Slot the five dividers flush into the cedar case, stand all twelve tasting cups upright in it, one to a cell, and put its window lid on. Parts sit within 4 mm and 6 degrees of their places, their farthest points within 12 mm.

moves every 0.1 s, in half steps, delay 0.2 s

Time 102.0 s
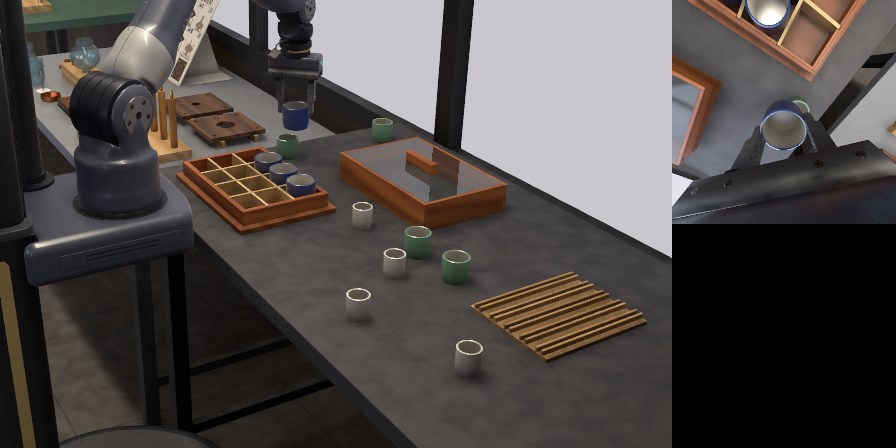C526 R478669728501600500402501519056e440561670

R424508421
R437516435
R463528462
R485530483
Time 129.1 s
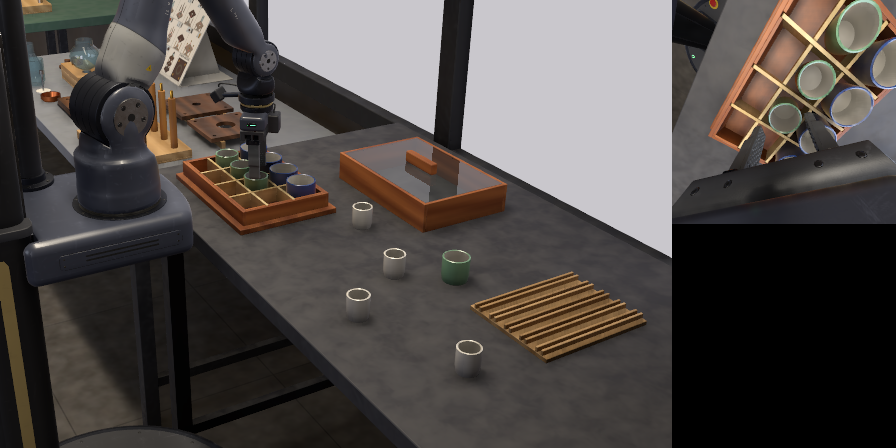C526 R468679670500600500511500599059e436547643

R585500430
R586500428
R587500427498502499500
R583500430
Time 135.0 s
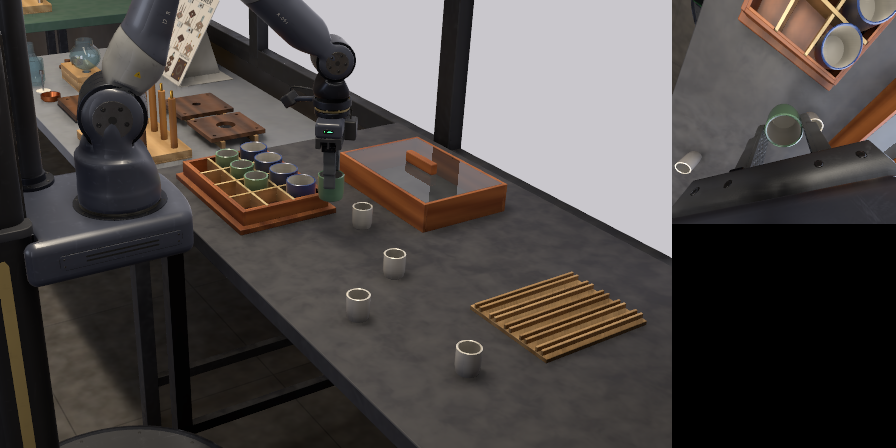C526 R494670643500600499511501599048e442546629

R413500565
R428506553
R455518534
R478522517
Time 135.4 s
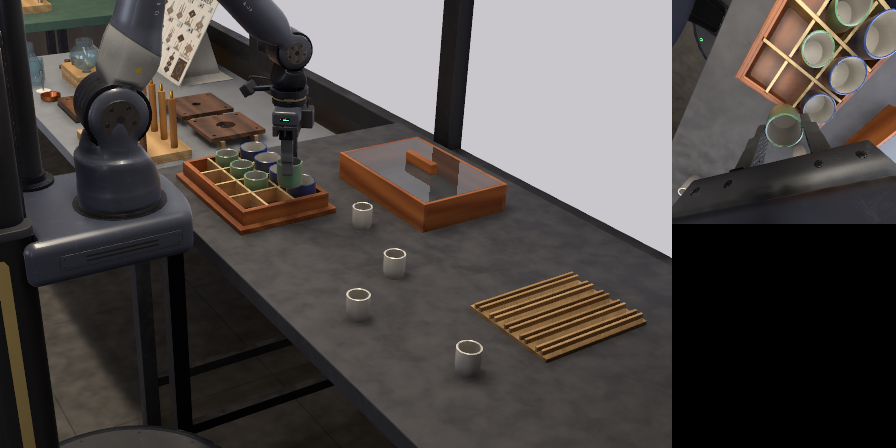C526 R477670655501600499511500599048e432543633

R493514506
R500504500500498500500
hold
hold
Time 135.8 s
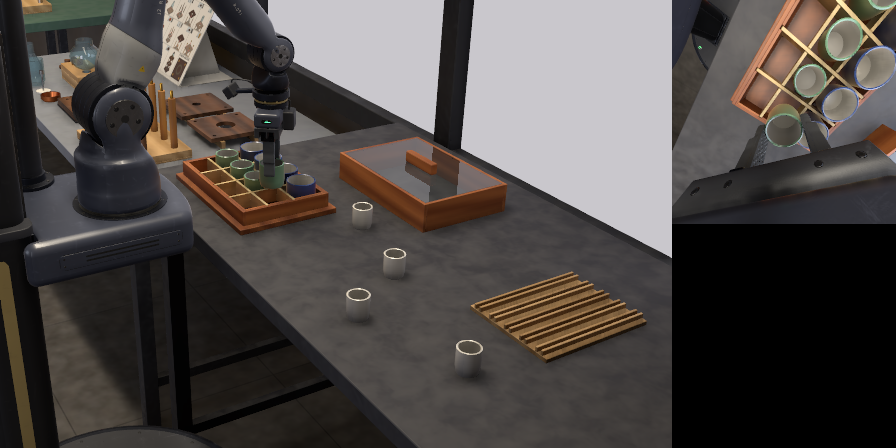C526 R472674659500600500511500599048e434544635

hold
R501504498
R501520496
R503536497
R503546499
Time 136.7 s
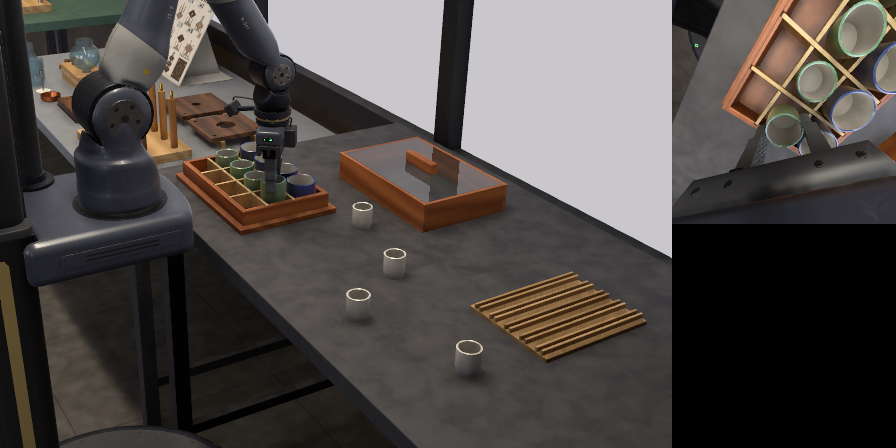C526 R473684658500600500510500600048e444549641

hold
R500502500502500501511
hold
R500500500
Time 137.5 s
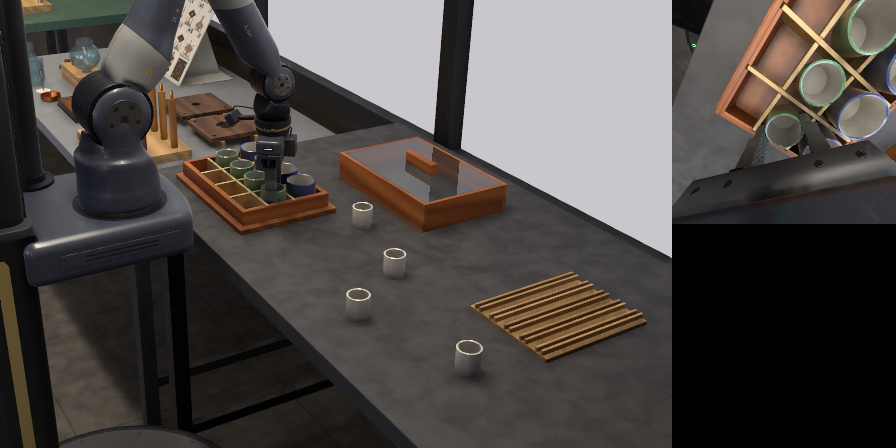C526 R473687658500600500510500600055e445550642

R529452492
R566474485
R592492480
R600498479500498500500
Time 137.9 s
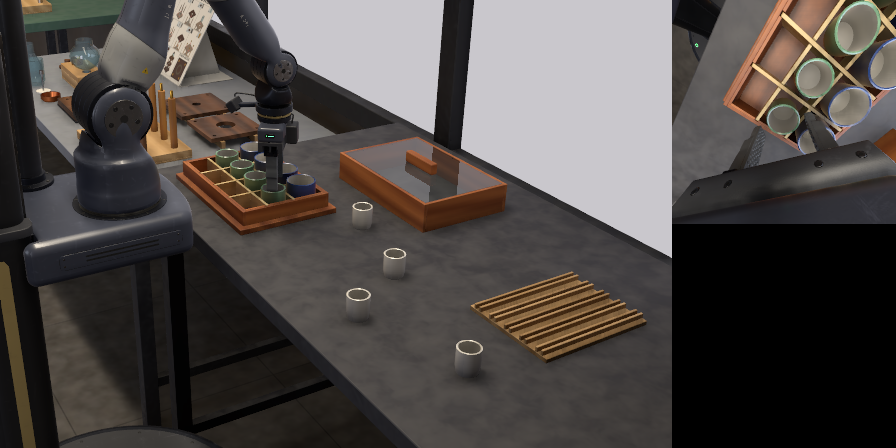C526 R480678657500600500510500600059e442547637

R600500479
R600500479
R596500480
R589500481499498497500
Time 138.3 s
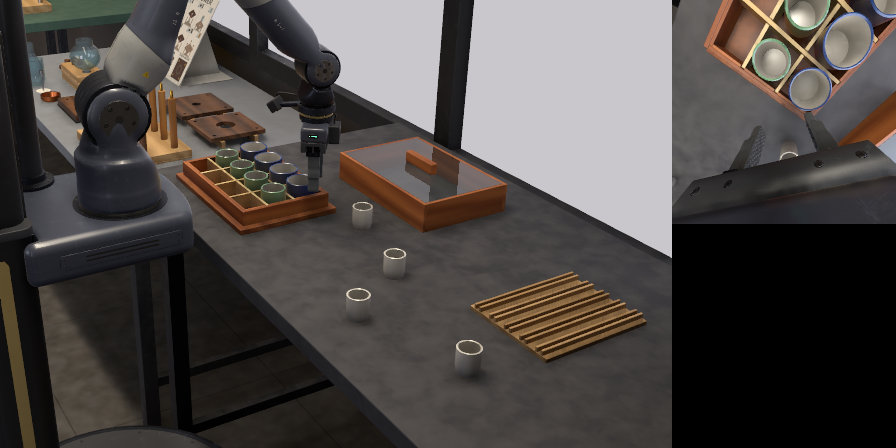C526 R499678653499600500509500600059e454553635

R564506484
R538514491
R515512495500500500500
R503504499
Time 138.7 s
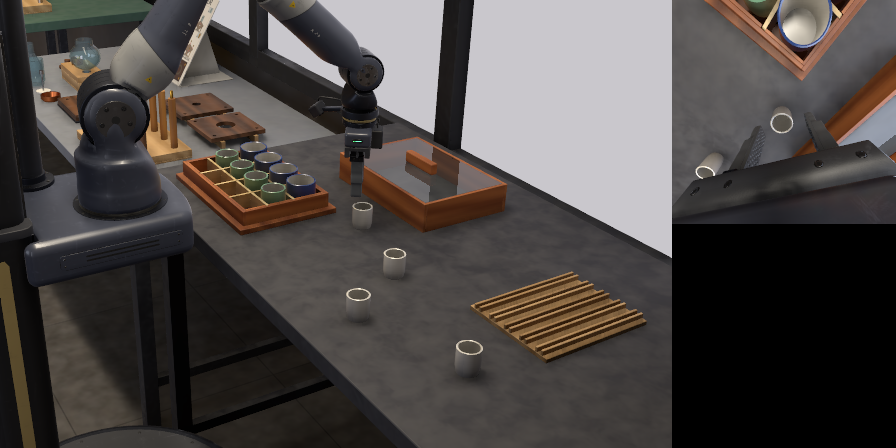C526 R516680649500600500508500600059e462558635

hold
hold
hold
R499504497500500500490
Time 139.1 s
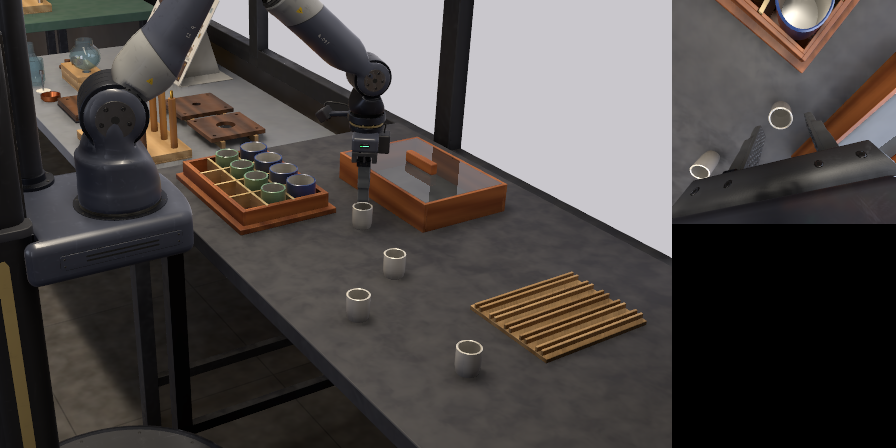C526 R517680649500600500508500600059e463559635

R499516491
R498528489
R498540493
R499538497
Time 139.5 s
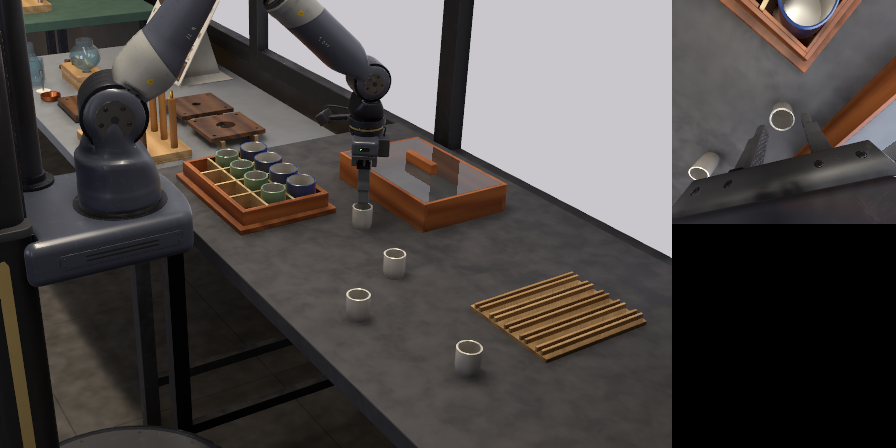C526 R517684648500600500508500600049e465560635

R498524499
R498508499
R498502499
hold
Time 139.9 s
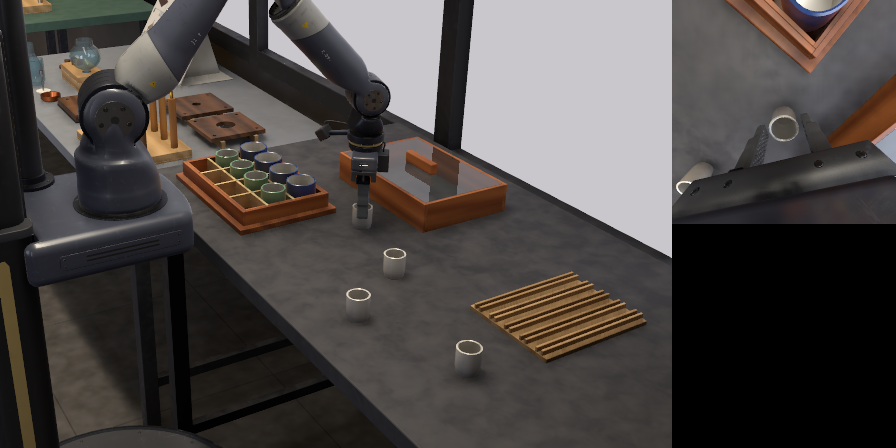C526 R517689648500600500508500600049e468563635

hold
R498498499500500500480
hold
hold
hold
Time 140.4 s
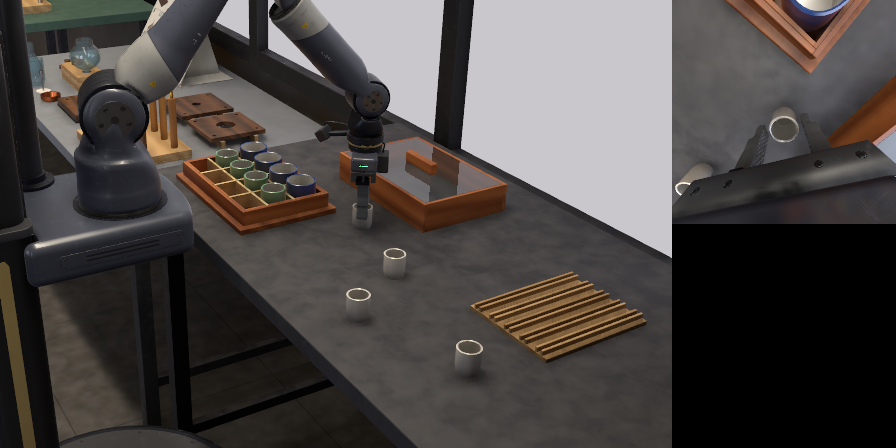C526 R517689648500600500508500600040e468563635

hold
R501476498
R498446499
R490422505
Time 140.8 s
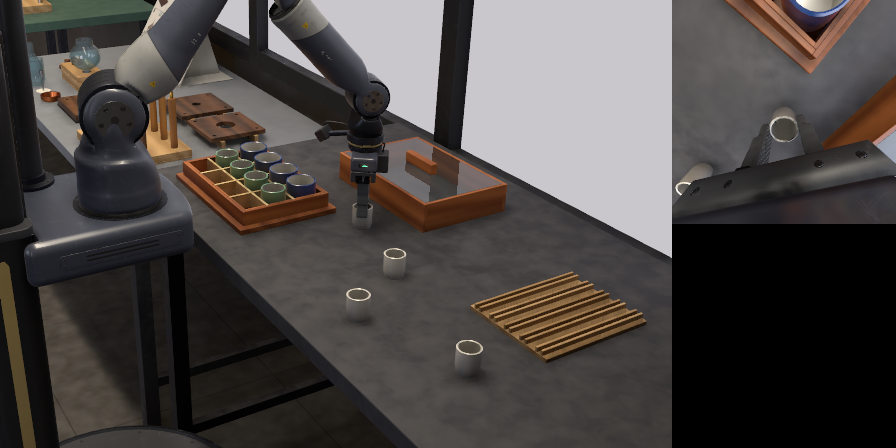C526 R517686648500600500508500600038e467562635

R476416512
R451432526
R426458542
R412480549
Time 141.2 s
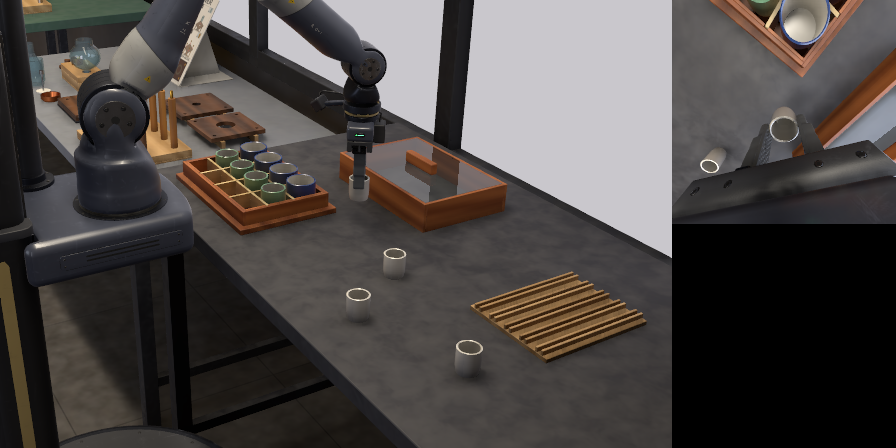C526 R511672651500600500508500600038e455553634

R408492550
R408500550502502501500
R407500552
R407500552
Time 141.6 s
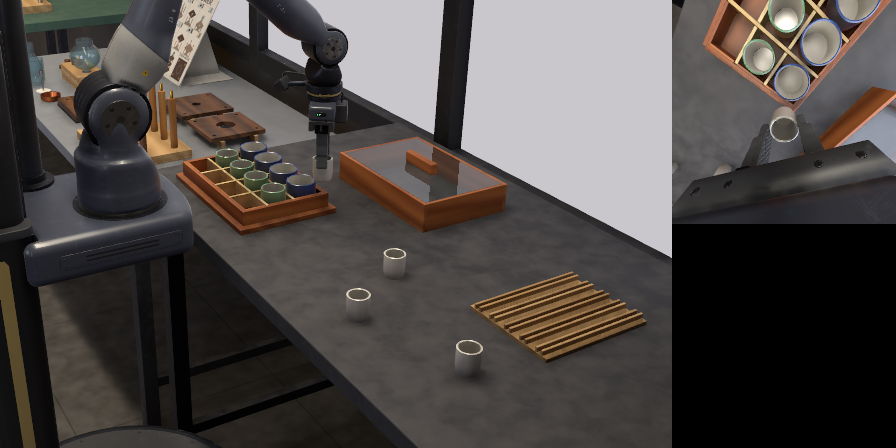C526 R492670662500600500509500600038e443548637

R407498552
R409498551
R409500551
R407500552
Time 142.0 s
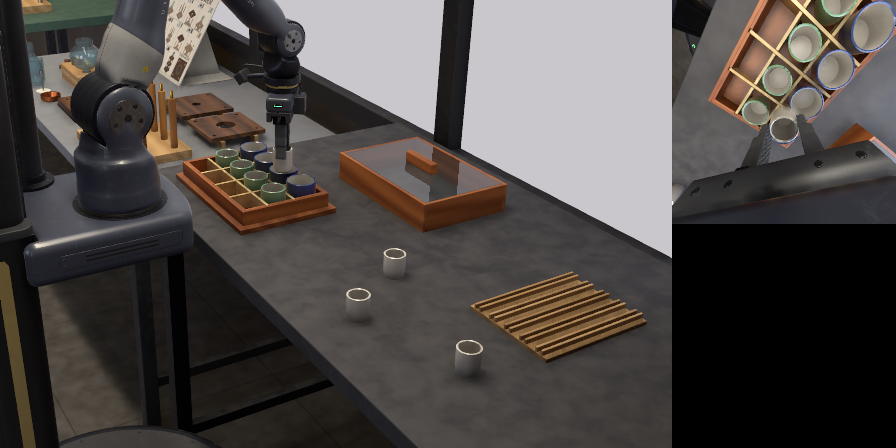C526 R470670674501600500509500600038e432545640

R407498552
R407498552502502501500
R407500552
R412502549
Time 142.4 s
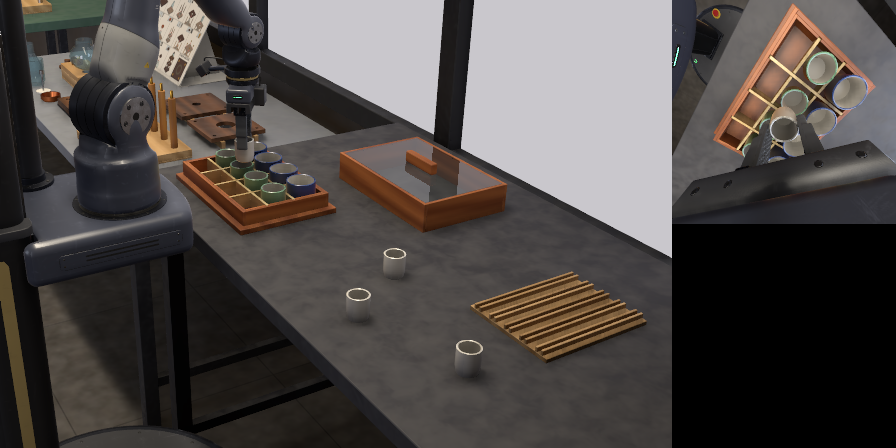C526 R453670684501600500510500600038e424543643

R417502547
R440512532
R469522518
R491518507
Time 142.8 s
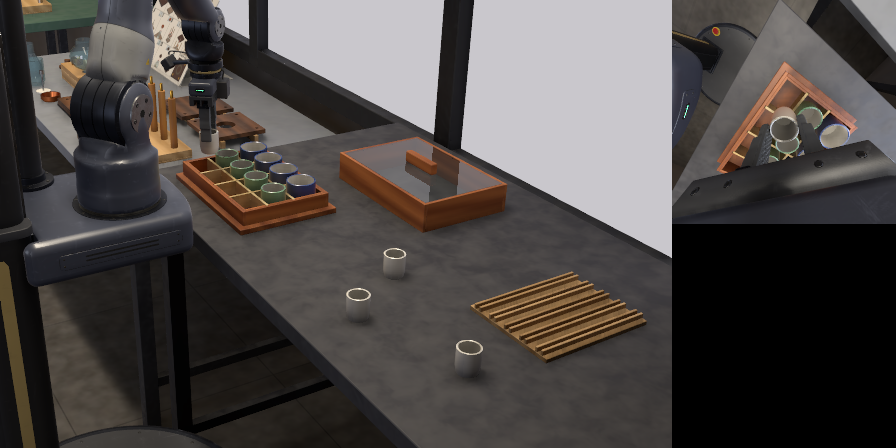C526 R435672694501600500510500600038e418544648

hold
R501500498
hold
hold
R501500498
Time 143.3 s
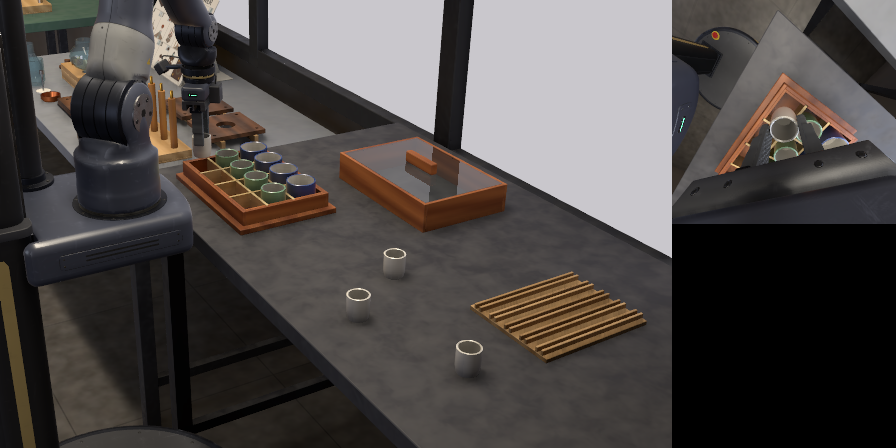C526 R435673695500600500510500600038e419545650

R503512499
R507528498499500502500
R507540498
R503546499
R501542498
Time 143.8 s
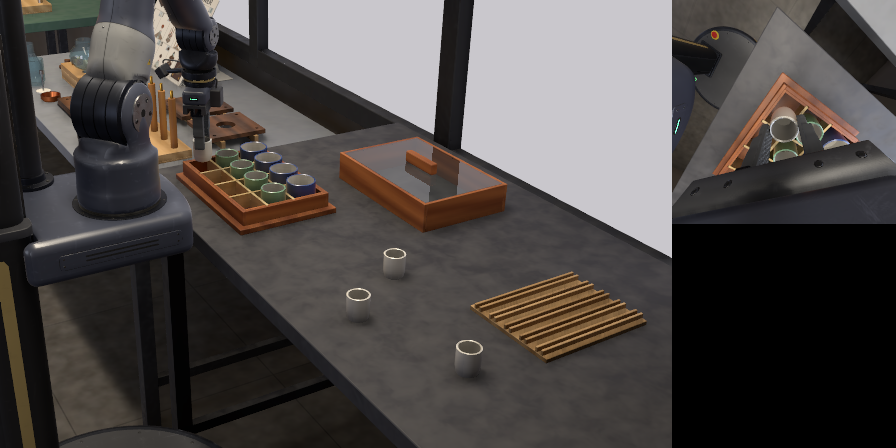C526 R435678695500600500510500600038e421547655

R501534498
R501520496
hold
hold
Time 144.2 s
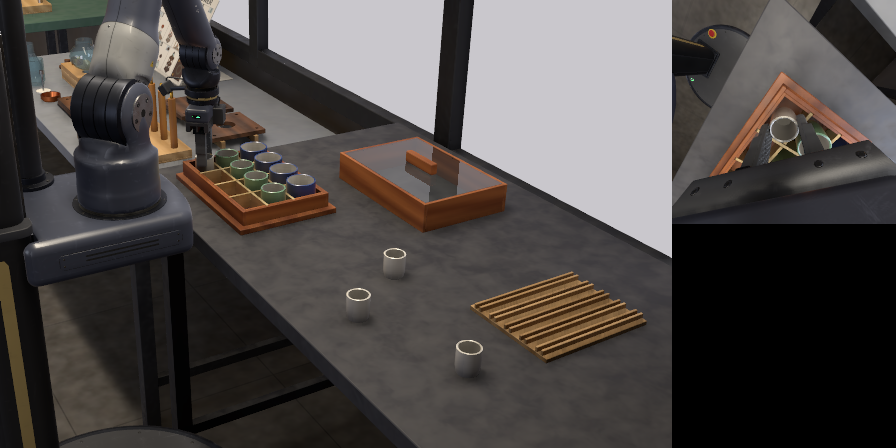C526 R436686695500600500510500600038e423551662

R499502497500500500511
R499500497
hold
R501498498
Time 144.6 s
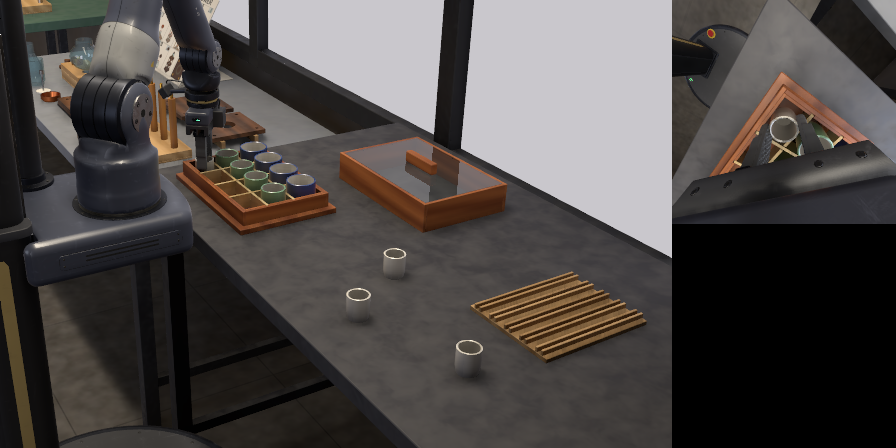C526 R435686695500600500510500599046e423551662

R501486498
R501460498
R511448487
R540466458
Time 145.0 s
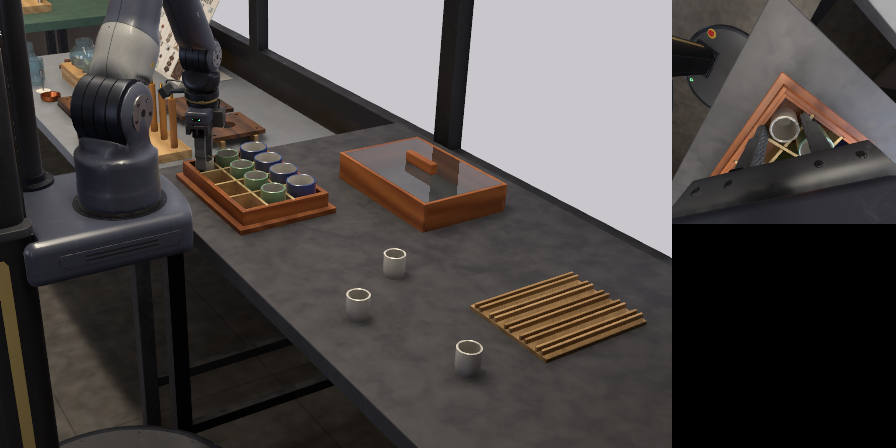C526 R436684695500600500510500600049e422549659

R567488434
R579498425
R581500420
R579500419499498497500
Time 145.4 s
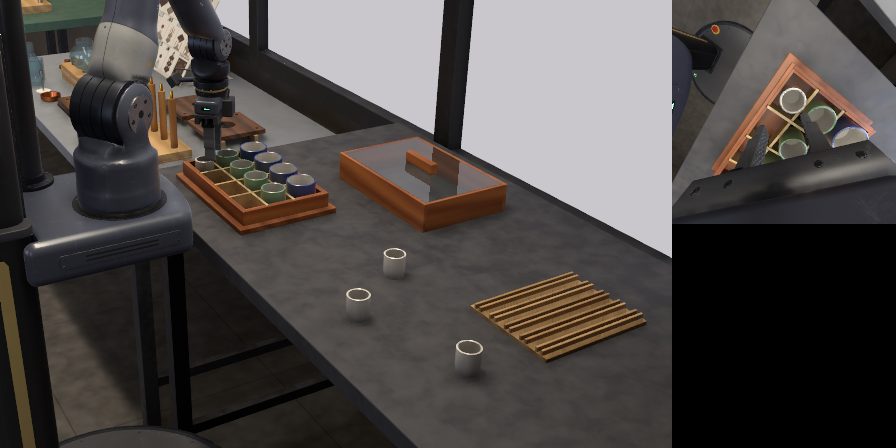C526 R445678685499600500510500599049e426546649

R579498419
R581500418
R581500418
R581500420
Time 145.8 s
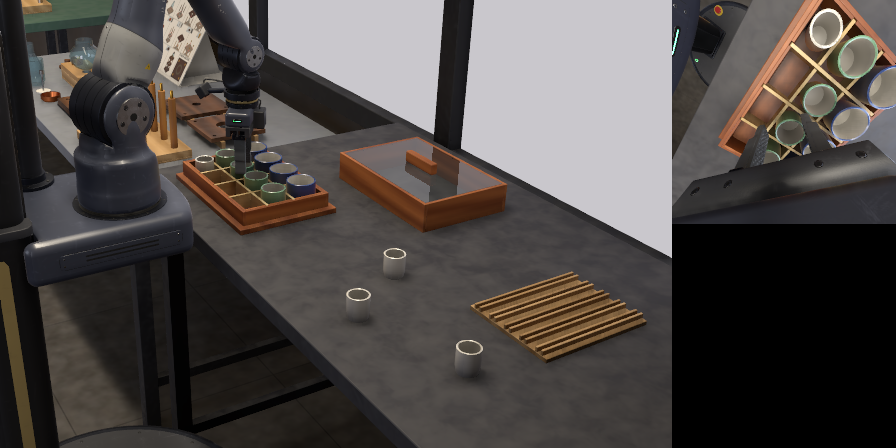C526 R464678666500600500509500600049e434545641

R581500420498498499500
R581500420
R581500420
R581500418
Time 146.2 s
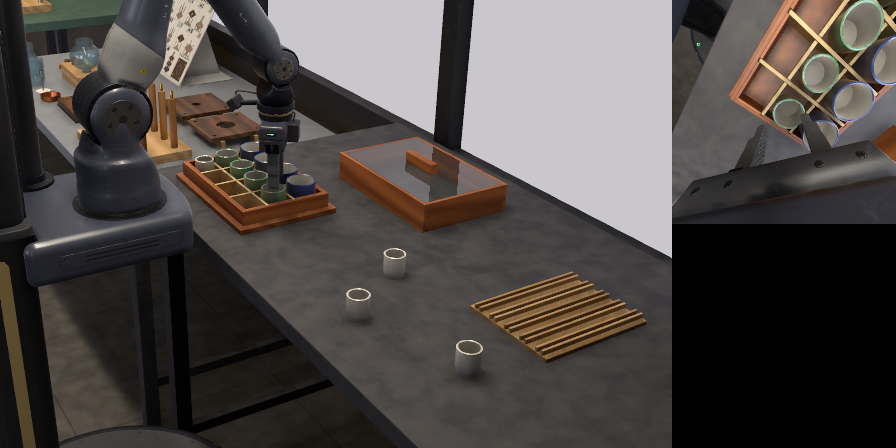C526 R481678649499600500509500600049e442547633

R581502418
R581500420499498497500
R581500420
R578500421
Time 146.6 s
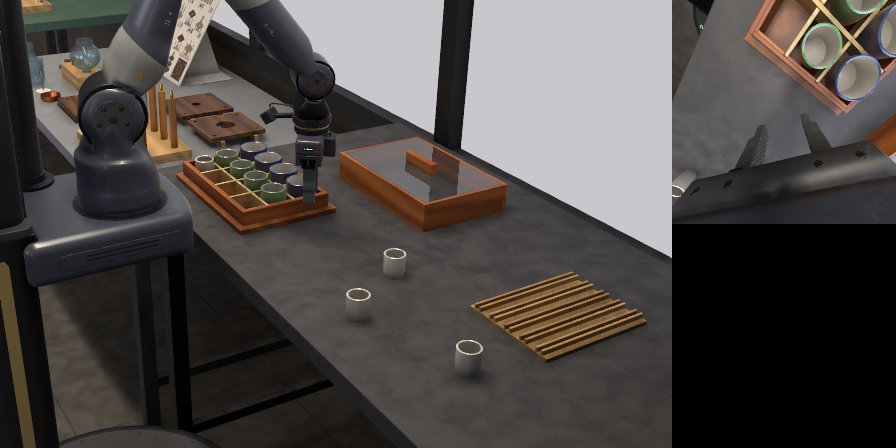C526 R496678634499600500508500600049e451550625

R581500420
R578500421
R577500423498498499500
R574500426
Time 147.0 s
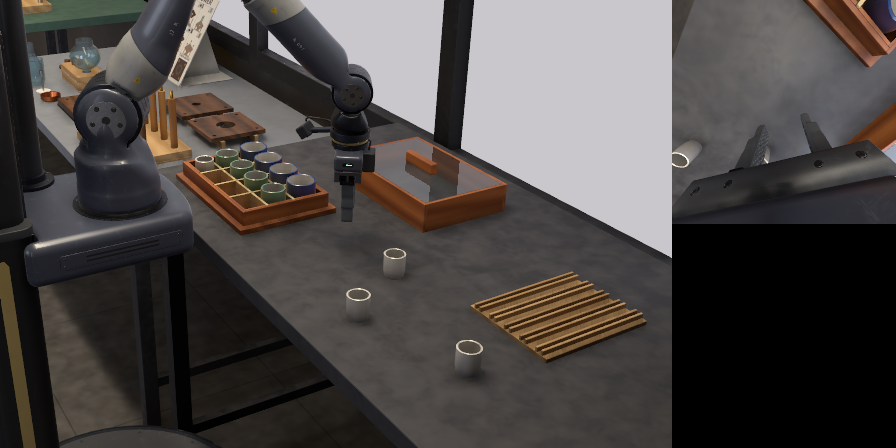C526 R515678615500600500508500600049e461555617

R564504435
R541510456
R520514478
R507508492
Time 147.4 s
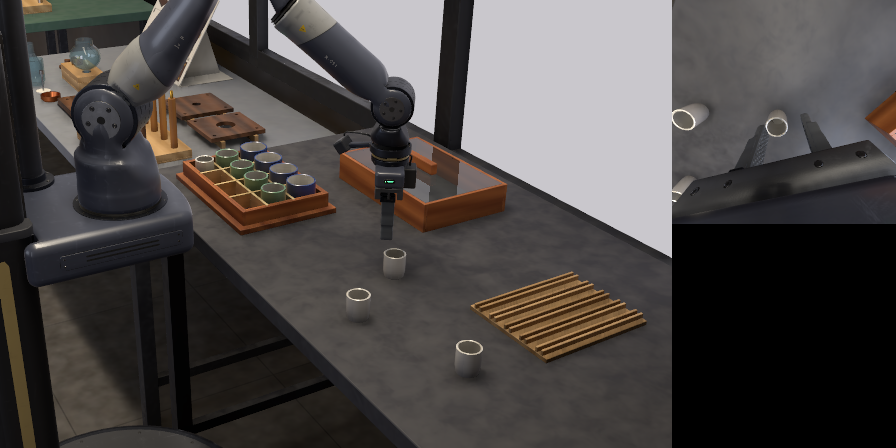C526 R527679602500600500507500600049e468562611

hold
hold
hold
hold
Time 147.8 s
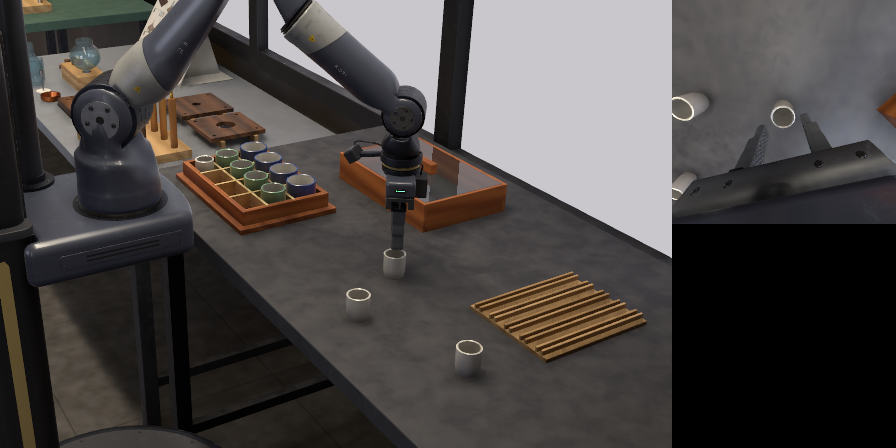C526 R529680601500600500507500600049e469563610

R498506499
R496520499
R497534497
R498538499
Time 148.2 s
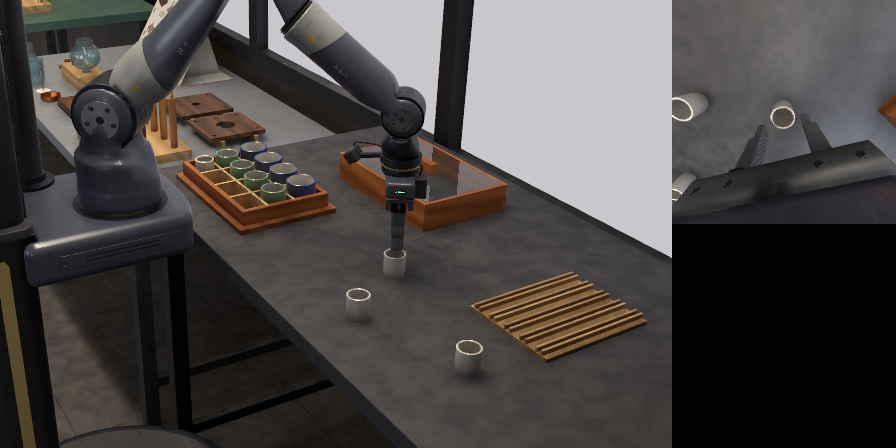C526 R529683600500600500507500600049e470564610

R498532499
R498518499
R498508499
hold
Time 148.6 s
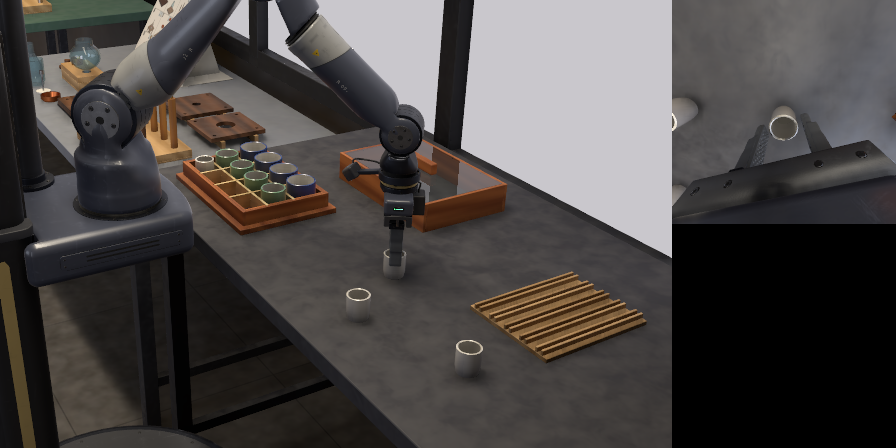C526 R529689600500600500507500600049e474568609

hold
hold
R500498500500500500480
hold
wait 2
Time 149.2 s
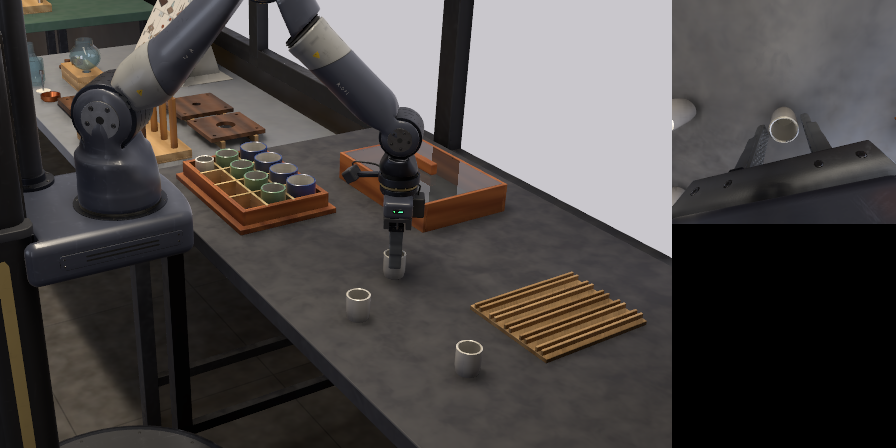C526 R529690600500600500507500600044e474568609

hold
hold
R498488499
R498460499
R493434506
